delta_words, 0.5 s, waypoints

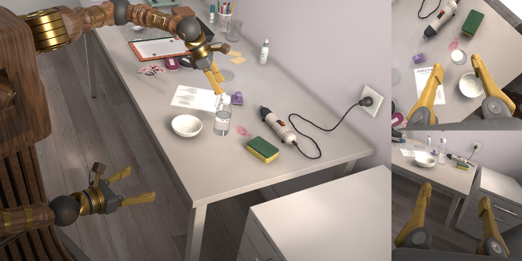R -92 766 722, 75 18 64, 65 0 -76, 100. L 130 666 1095, 53 84 -5, -10 0 -99, 60. Camera 865, 5 62 78, 100 -8 0

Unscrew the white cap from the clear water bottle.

R right 0 L right 32 down 54 near 4 tipaway 0
